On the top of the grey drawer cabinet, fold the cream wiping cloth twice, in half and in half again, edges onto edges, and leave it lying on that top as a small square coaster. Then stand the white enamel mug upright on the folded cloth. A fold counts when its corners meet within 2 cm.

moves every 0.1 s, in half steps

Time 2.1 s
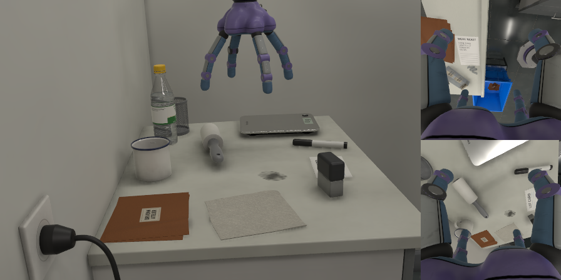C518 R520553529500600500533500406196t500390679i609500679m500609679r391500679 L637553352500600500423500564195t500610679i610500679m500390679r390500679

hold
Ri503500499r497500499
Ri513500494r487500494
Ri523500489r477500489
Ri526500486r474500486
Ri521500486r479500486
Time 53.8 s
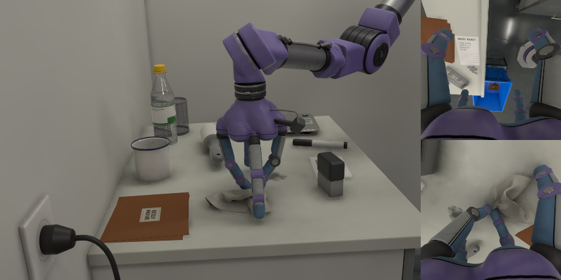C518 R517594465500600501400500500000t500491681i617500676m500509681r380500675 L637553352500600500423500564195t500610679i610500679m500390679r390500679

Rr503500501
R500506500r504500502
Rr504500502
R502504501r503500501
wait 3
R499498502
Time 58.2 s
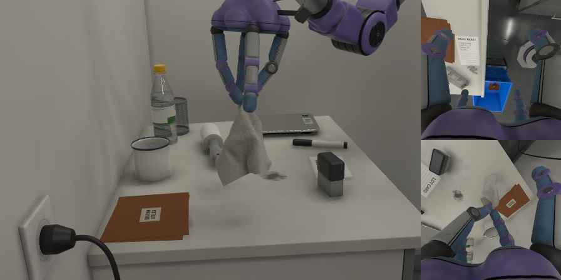C518 R513545455488599490401488501000t500492681i615500677m500509681r385500677 L637553352500600500423500564195t500610679i610500679m500390679r390500679

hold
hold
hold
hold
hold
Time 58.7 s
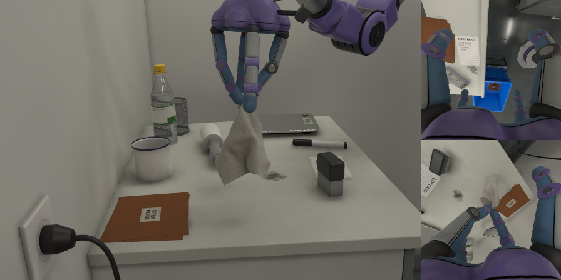C518 R513545455488599490401488501000t500492681i615500677m500509681r385500677 L637553352500600500423500564195t500610679i610500679m500390679r390500679

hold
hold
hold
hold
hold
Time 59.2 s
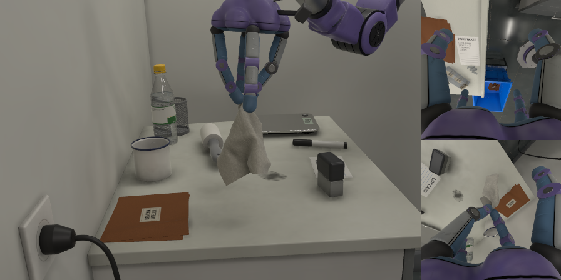C518 R513545455488599490401488501000t500492681i615500677m500509681r385500677 L637553352500600500423500564195t500610679i610500679m500390679r390500679

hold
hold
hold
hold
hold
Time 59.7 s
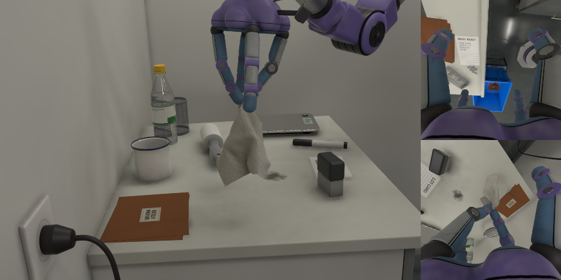C518 R513545455488599490401488501000t500492681i615500677m500509681r385500677 L637553352500600500423500564195t500610679i610500679m500390679r390500679

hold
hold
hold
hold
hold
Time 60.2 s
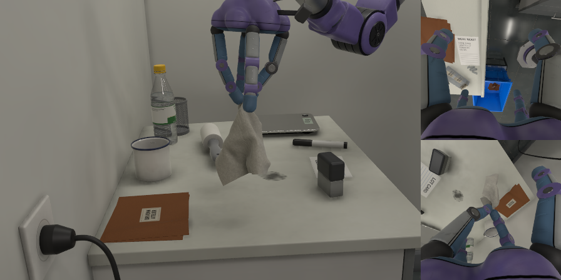C518 R513545455488599490401488501000t500492681i615500677m500509681r385500677 L637553352500600500423500564195t500610679i610500679m500390679r390500679

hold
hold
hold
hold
R504502495497510490500
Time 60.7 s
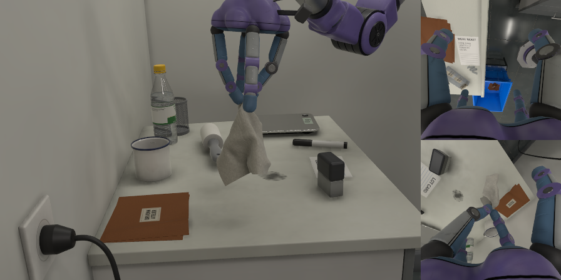C518 R513545455488599490401488501000t500492681i615500677m500509681r385500677 L637553352500600500423500564195t500610679i610500679m500390679r390500679

R510506491496520482500
R511508487495524477500
R513508488493524476500
R512506489493524476500
R512508489494522475500
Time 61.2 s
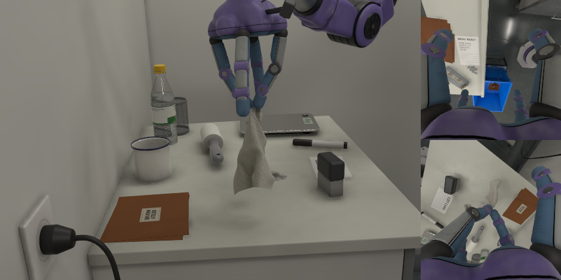C518 R517547452506599486403509523000t500492681i615500677m500509681r385500677 L637553352500600500423500564195t500610679i610500679m500390679r390500679

R512508489496522475500
R512508489495524477500
R512508489493524476500m500479488
R512510489493524476500m500481489
R512510489493524476500
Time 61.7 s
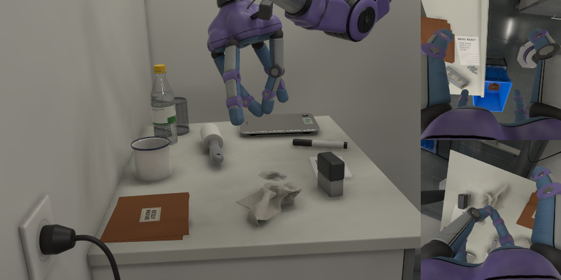C518 R521549449523595479414530541000t500495680i615500677m500508681r385500677 L637553352500600500423500564195t500610679i610500679m500390679r390500679

R513508488495524477500
R512508489493524476500t500500499i505500498m500497498r495500498
R512508489493522476500i516500492r484500492
R513510492493522476500i521500488r479500488
R514510490495524477500t500503498i519500488m500495497r482500488
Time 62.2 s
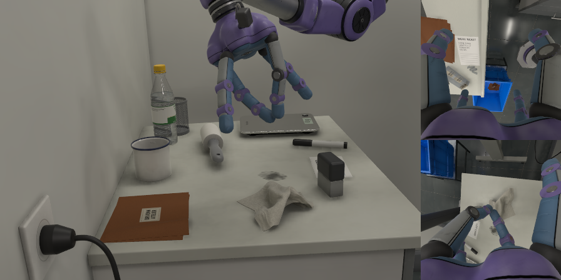C518 R524551446536588469431547554000t500492680i629500670m500509681r371500670 L637553352500600500423500564195t500610679i610500679m500390679r390500679

R512510489495524477500t500503498i512500491r488500491
R512510489493524476500i507500494r492500494
R514508490493524476500
R513508492495522479500
R508506494496514486500
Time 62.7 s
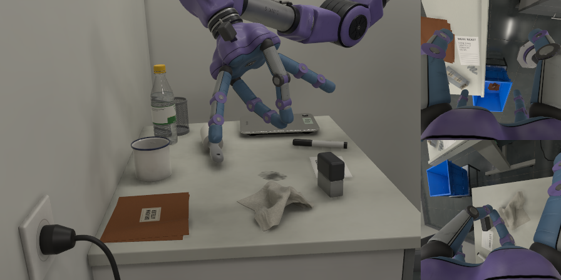C518 R528553442545577456457562565000t500492680i642500660m500508680r357500660 L637553352500600500423500564195t500610679i610500679m500390679r390500679

hold
hold
R500500500
Rt500502498i500500501
Rm500496497
Rt500503498i499500501m500495497
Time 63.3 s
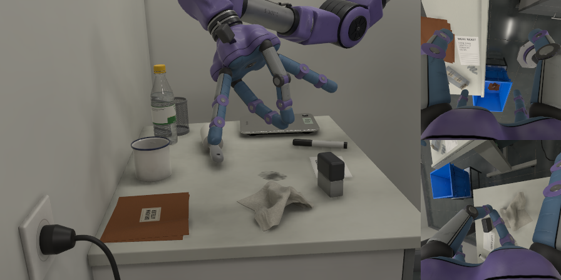C518 R529553442546577455458563565000t500492679i643500660m500508680r357500660 L637553352500600500423500564195t500610679i610500679m500390679r390500679

Rt500504498m500494497r501500501
R500504500501498503500t500500499i500500499m500498498
R499510502502494505500t500481503i505500496m500518502r500500499
R499516502504490508500t500459502i505500496m500536502r498500498
R499518504505490510500t500457500m500544500r496500496
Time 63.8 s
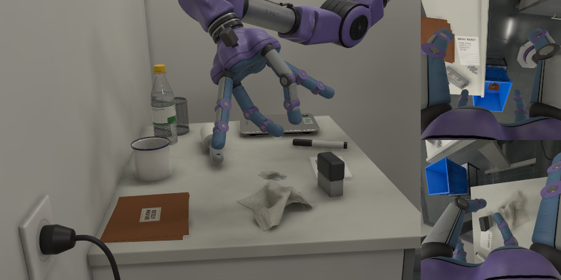C518 R528555443545579458453561564031t500472682i641500662m500522681r359500662 L637553352500600500423500564195t500610679i610500679m500390679r390500679

R499516504504490512500t500475497i505500496m500537498r497500497
R499516504505490510500t500485497m500522498r497500497
R499518504507490511500t500493499m500510499
R499518504507490511500t500496500i503500497m500503500r497500497
R499518504505490510500r497500497
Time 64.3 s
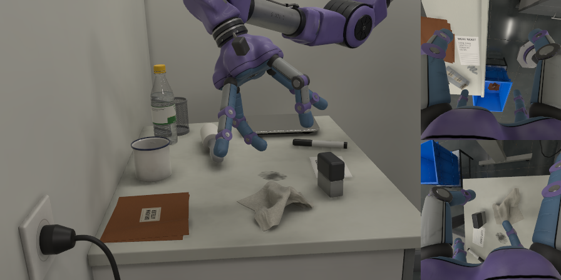C518 R528560444541585466442553562097t500442679i644500660m500558679r361500664 L637553352500600500423500564195t500610679i610500679m500390679r390500679

R499518504505490510500r497500497
R499518504505490510500
R499518504504490512500r495500496
R499518504504490512500r494500495
R499518504505490510500r495500496
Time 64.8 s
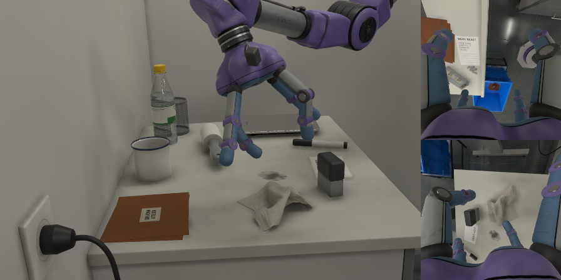C518 R527565445534590473431544558097t500442679i644500660m500559679r360500663 L637553352500600500423500564195t500610679i610500679m500390679r390500679

R499518504507490511500r495500496
R499518504507490511500r495500496
R501518504505490510500r495500496
R499518504505490510500
R499518504505488510500
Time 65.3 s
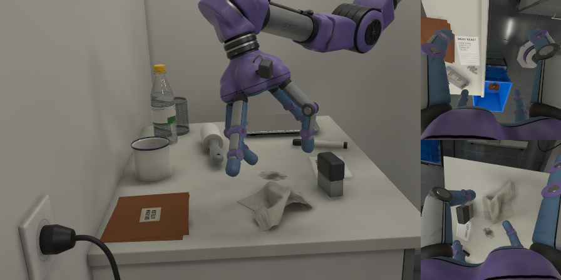C518 R527570447529594480423535553097t500442679i644500660m500559679r355500659 L637553352500600500423500564195t500610679i610500679m500390679r390500679

R499518502505488510500r498500498
R501518504505490510500
R499518504504490512500
R499518504506490513500
R499518504507490511500
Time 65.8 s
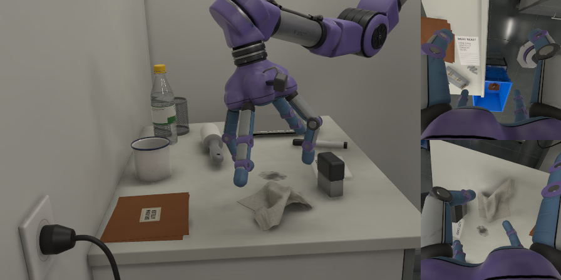C518 R526575448520597488414524546097t500442679i644500660m500559679r356500659 L637553352500600500423500564195t500610679i610500679m500390679r390500679

R501518504505490510500
R498518506505490510500
R499518504505490510500
R499518504505490510500
R501520504505490510500
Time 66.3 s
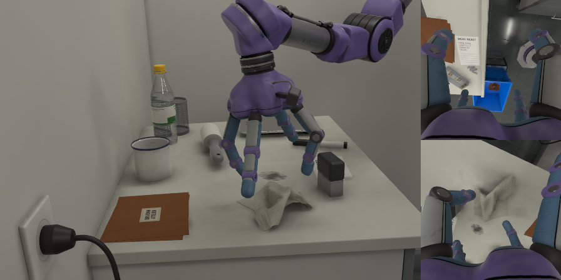C518 R526579449513599493409515540097t500442679i644500660m500559679r356500659 L637553352500600500423500564195t500610679i610500679m500390679r390500679

R501518504505490510500
R499518502505490510500
R499518504504490512500
R501520504504490512500
R501518504505490510500
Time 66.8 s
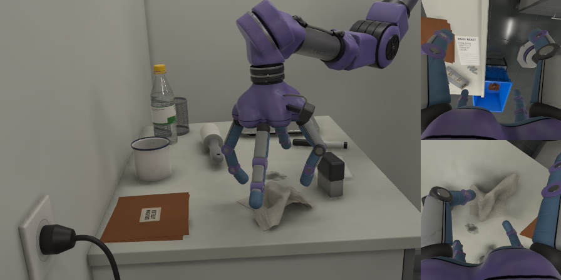C518 R525584450504600498405504531097t500442679i644500660m500559679r356500659 L637553352500600500423500564195t500610679i610500679m500390679r390500679

R499514502506492508500
R499508502
R499502502501498503500
hold
R500500500
Rt500505500i502500498m500495500r498500498
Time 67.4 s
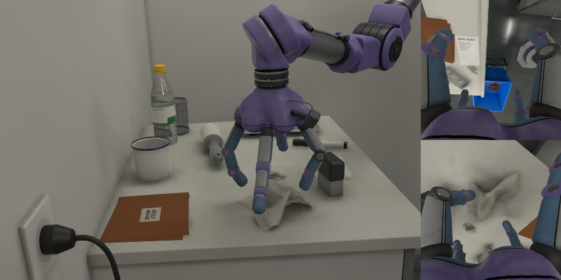C518 R525586451500600500404500527097t500442679i644500660m500559679r356500659 L637553352500600500423500564195t500610679i610500679m500390679r390500679

R502502501500492500500t500512500m500488500
R501504503500484500500t500512500m500488500
R501506504500480500500t500502500i503500497m500498500
R500506506500478500500t500505498i502500498m500493498r499500499
R501506504498478499500t500502499i504500497m500498499r497500498
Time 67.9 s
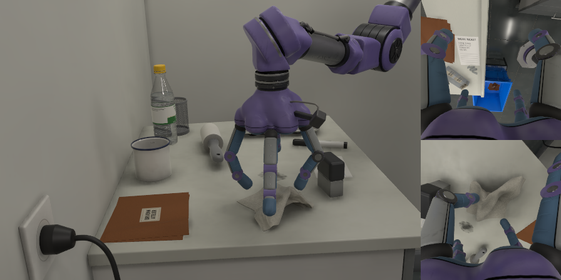C518 R525587452500600500401500514076t500453679i642500661m500548679r357500660 L637553352500600500423500564195t500610679i610500679m500390679r390500679

R501508504498480499500t500506499i502500498m500492498r499500499
R501508504500480500500t500508498i498500502m500489497r503500502
R502506505500478500500t500509497i492500506m500487496r508500506
R502504505500478500500t500498501i503500498m500502501r497500498
R501506504500480500500m500507504
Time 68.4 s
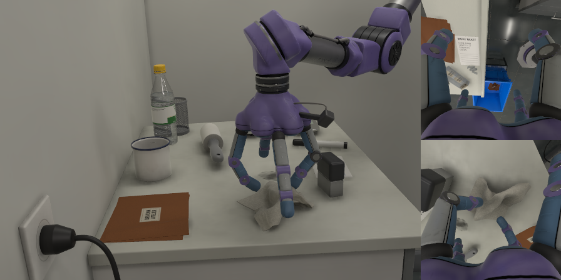C518 R526589453500600499400500495054t500462676i639500663m500536675r360500663 L637553352500600500423500564195t500610679i610500679m500390679r390500679

R499506504500480500500
R501508504500480500500t500496501m500505501
R501510504500486500500m500503500
R502516501
R500518500
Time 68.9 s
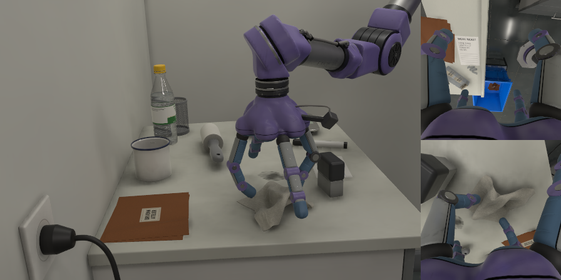C518 R526591454500600499402500481070t500455679i645500658m500545679r355500658 L637553352500600500423500564195t500610679i610500679m500390679r390500679

R500516500
R500508500
R500504500
hold
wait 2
R500502500
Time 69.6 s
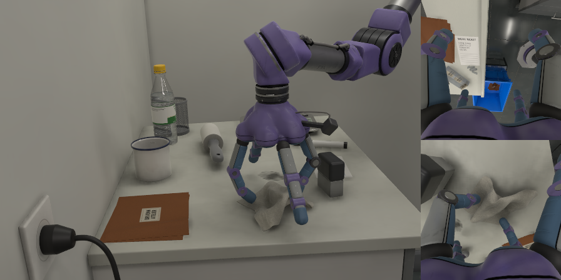C518 R526594454500600499402500482071t500455679i645500658m500545679r355500658 L637553352500600500423500564195t500610679i610500679m500390679r390500679

R500506500
R500512500
R500512500
R500512500
R500500500
